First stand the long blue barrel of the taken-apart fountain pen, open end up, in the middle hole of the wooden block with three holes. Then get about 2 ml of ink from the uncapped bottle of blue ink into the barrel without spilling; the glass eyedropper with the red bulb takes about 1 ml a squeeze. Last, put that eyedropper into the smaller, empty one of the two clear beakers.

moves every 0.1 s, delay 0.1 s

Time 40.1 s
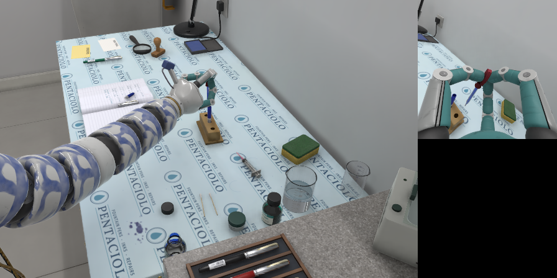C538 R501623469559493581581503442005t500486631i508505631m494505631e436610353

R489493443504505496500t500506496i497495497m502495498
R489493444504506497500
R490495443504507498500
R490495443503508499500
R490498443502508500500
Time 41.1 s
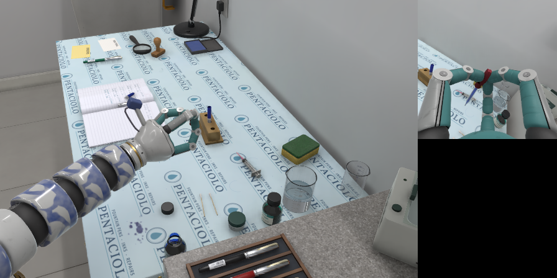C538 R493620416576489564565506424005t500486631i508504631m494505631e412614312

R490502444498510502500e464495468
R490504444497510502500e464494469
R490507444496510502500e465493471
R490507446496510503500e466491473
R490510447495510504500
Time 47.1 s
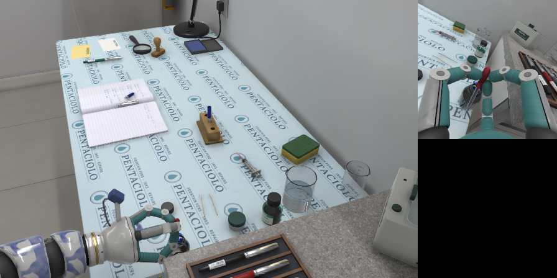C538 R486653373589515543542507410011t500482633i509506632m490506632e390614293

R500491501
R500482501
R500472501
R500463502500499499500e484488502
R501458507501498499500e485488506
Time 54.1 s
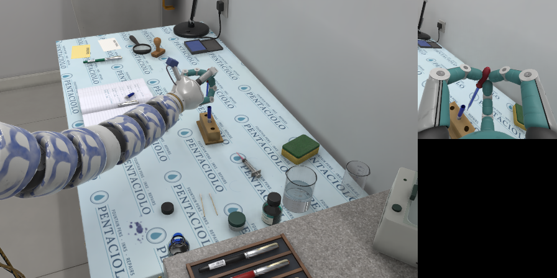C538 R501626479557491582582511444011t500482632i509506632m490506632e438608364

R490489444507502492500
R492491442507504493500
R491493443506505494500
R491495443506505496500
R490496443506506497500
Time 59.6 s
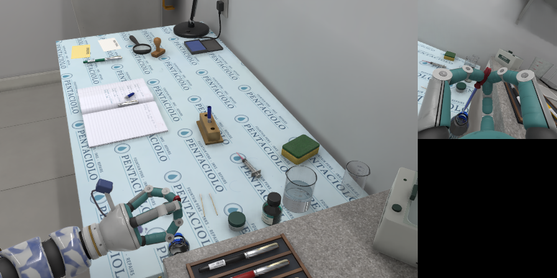C538 R488634372590487542544511411004t500485632i506504632m493504631e391615293

R498486523500491502500e507495497
R496496537498486504500
R496505545496483506500
R496514548492480508500
R496519547489479509500
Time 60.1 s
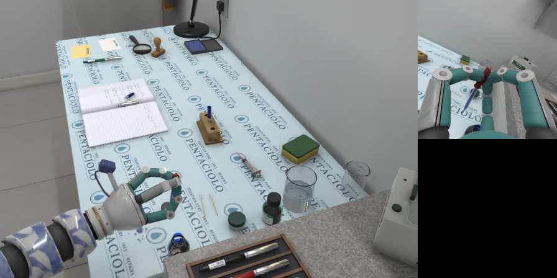C538 R486633388580495560560511421004t500485632i506504632m493504631e397614294

R496520544485479510500
R497520540482480511500
R497519535481482511500
R496518530480484510500
R497516527480486509500e502495534
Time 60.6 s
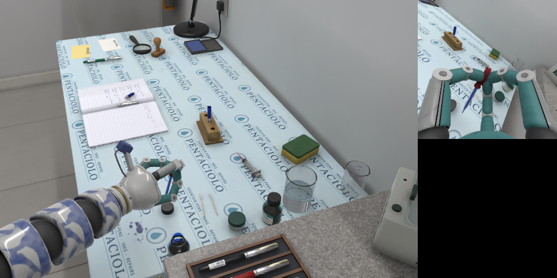C538 R484643407559523577579503439004t500485632i506504632m493504631e402612302

R498515526479487510500e506494538
R499517525478489511500e513493542
R501517525476491512500e514492551
R500517526475492512500e515489560
R499519527474495514500e516487569
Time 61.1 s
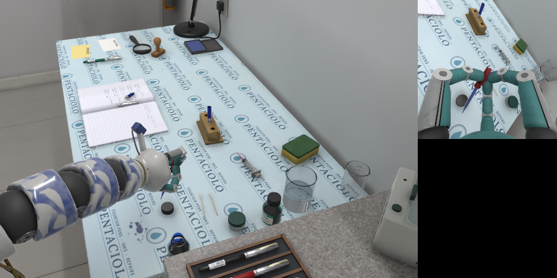C538 R483651418541557571588497452004t500485632i506504632m493504631e405609323

R499521528474498516500t500506496i496494496
R499521527475501517500
R498521527476503517500e521478581
R497522525477505517500e518474583
R498521524478505515500e519472580
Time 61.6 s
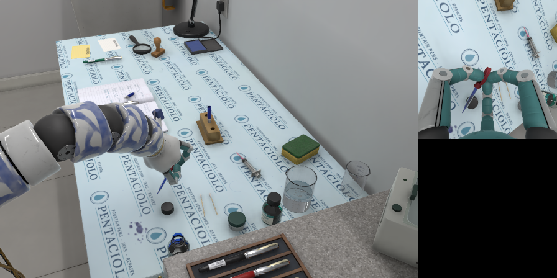C538 R482662430524587543587500451004t500485632i506504632m493504631e413601358

R497522522479505514500e523472571
R499522520481505512500e529476559
R498527515483505510500
R499529509487504508500
R501525504
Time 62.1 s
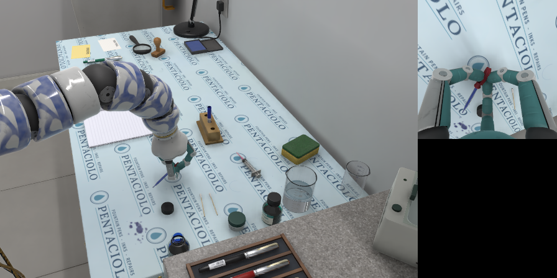C538 R480675437510598515583500444004t500485632i506504632m493504631e425592383

R500519500497501502500
hold
R500503500
hold
hold
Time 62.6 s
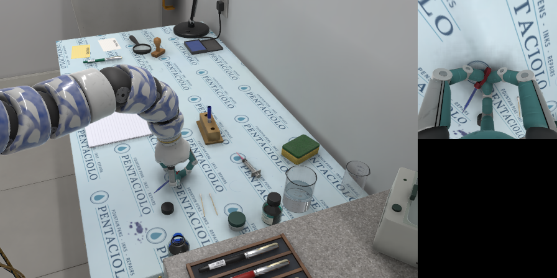C538 R481680437509599512582500443004t500485632i506504632m493504631e428593384

hold
hold
hold
R499499500
hold
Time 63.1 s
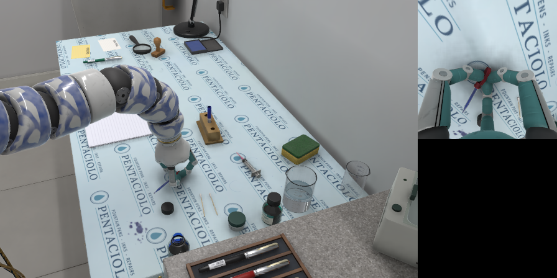C538 R481680437509599512582500443004t500485632i506504632m493504631e428593384

hold
hold
Rt500504498i498496498m503498498
Rt500501500i500499500m501500500
Rt500498500i501501500m498501500
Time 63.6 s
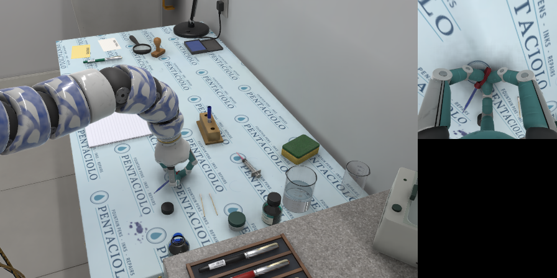C538 R480680437509599512582500443005t500485632i506504633m493504631e428593384

Rt500496500i503502500m496502500
Rt500492500i510505499m491504500
Rt500486501i519509499m484508501
Rt500487501
Rt500497500i508504501m492504501
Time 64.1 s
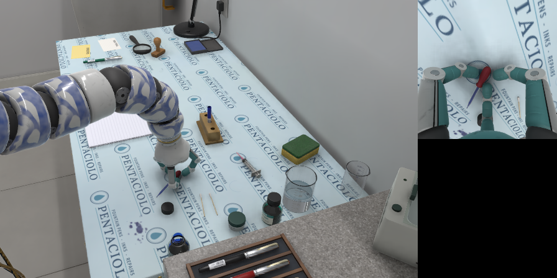C538 R480680437509599512582500443037t500470634i522513632m479512632e428593384

Rt500503499m498501501
hold
Ri499499500
Rt500501500
hold
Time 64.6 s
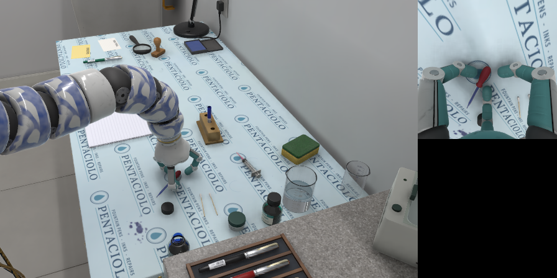C538 R480680437509599512582500443037t500473633i523513633m477513633e428593384

R499499500
R499497500499500501500
R499495501496499503500
R499494501492499505500
R499493502490499506500
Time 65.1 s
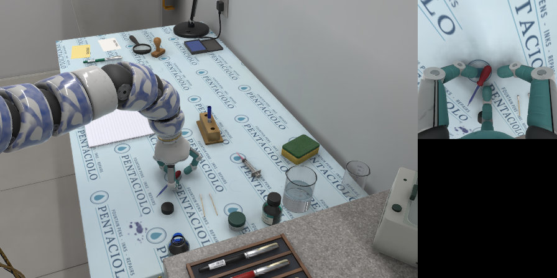C538 R480678437506600508583500444037t500473633i523513633m477513633e431591386

R498495501491499506500
R498496500
R500497501498500502500
R499499500
hold
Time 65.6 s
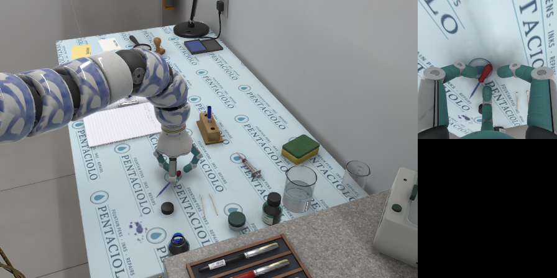C538 R480677437500600500583500445037t500473633i523513633m477513633e436588390

hold
hold
hold
R499500499
hold
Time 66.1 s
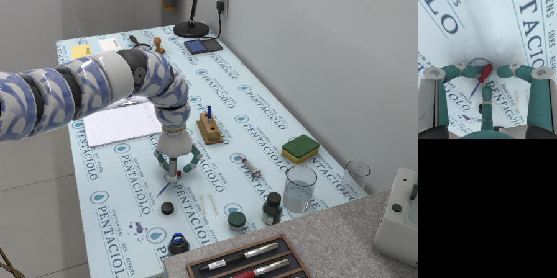C538 R480677437500600500583500445037t500473633i523513633m477513633e436588390

hold
hold
R500504500500497500500
R501508500500494500500
R501510500
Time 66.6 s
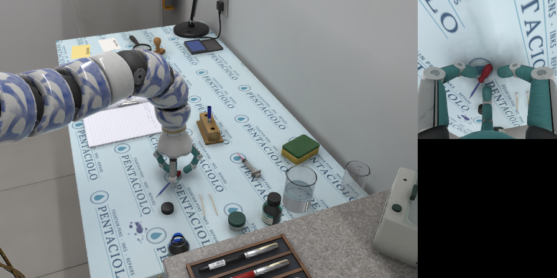C538 R480678437500600500585500447037t500473633i523513633m477513633e437589390

R500509500500497500500
R499506500
hold
Rm500501500
hold
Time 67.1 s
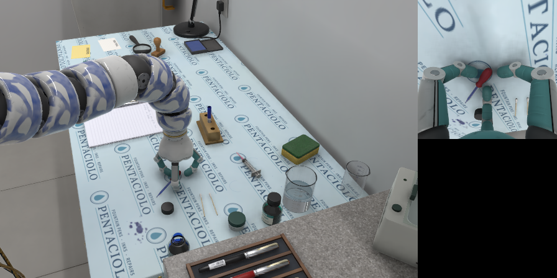C538 R480681437500600500586500450037t500474633i523513632m477513633e438589390

hold
R500501501t500505500i496498500m504498500
R500501502
Ri496498500m504498500
Rt500503500i496498500m504498500
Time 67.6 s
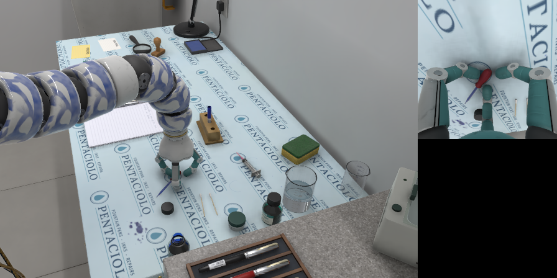C538 R480681437500600500586500450028t500478632i519511632m481511632e439589390

Rm504498501
Rt500503501i496498501m504498501
Rt500503501m504498501
Rt500503500i496498500m504498500
Rt500499500i500500501m504497500
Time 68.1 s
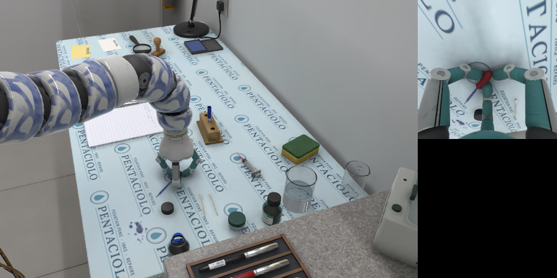C538 R480681437500600500586500450018t500482632i515509632m487508633e439589390

Ri501500500m504497500
Rt500499500i500499500m499500500
Rt500503499i497498499m501499499
Rt500505498i494497497m504498497
Rt500506497i493496495m506496495
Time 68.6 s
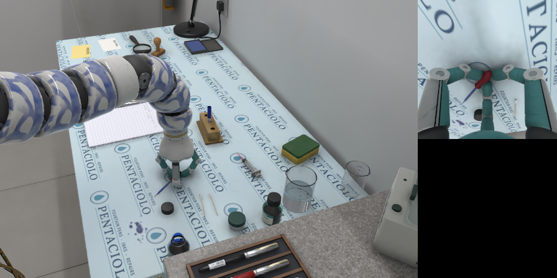C538 R480681437500600500586500450014t500483632i513508632m489506631e439589390

Ri494496496m505497496
Rt500505498m504498498
Ri497497500m502498500
Rm502497500
Rt500505498m502496499
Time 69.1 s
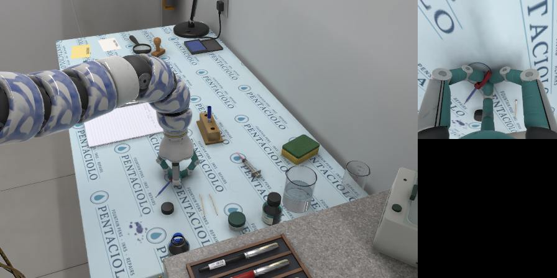C538 R480681437500600500586500450007t500486631i509506631m493505630e439589390

Rt500505498i497496498m503495498
R499499500
R499492500
R499483500501500501500
R500472497506502504500
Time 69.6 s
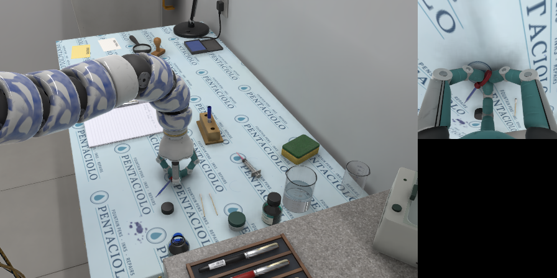C538 R480678437500600500586500450006t500486631i509505631m494505631e438588390

R501466493512503507500
R502465486518504509500
R503467482522505510500
R502471478525505508500t500506497m502494497e489507460
R503473477527504503500e485515452
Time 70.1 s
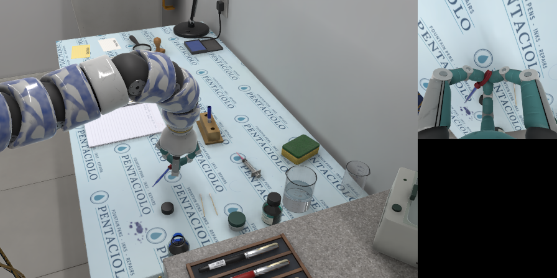C538 R481663432488595528581526448006t500486631i509505631m493505631e433588378

R503476476528504499500e481523444
R502477476527503493500e474527439
R501479477526503488500e469528437
R500480477524503483500e462528433
R501479475523504478500e459527427
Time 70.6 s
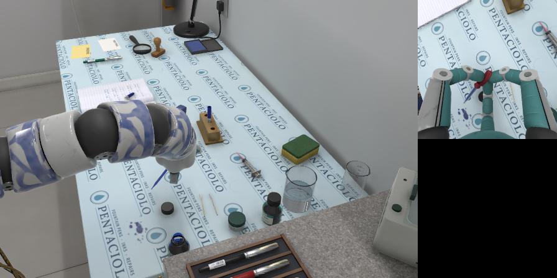C538 R482652422500576564583536458006t500486631i509505631m493505631e422599351

R499479474521506474500e455525423
R499478473520508472500e450519429
R499477472518510472500e449514439
R500479470516512474500
R501480471514514476500i498496498m501494497
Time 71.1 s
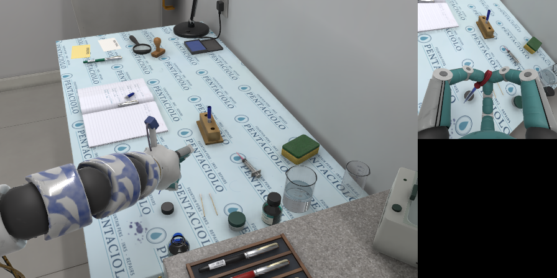C538 R484641410533547582588514456006t500486631i509505631m493505631e402608322

R501483472512516480500
R503484474510517484500
R502486475508516487500
R502487475507516488500
R503488475507517490500
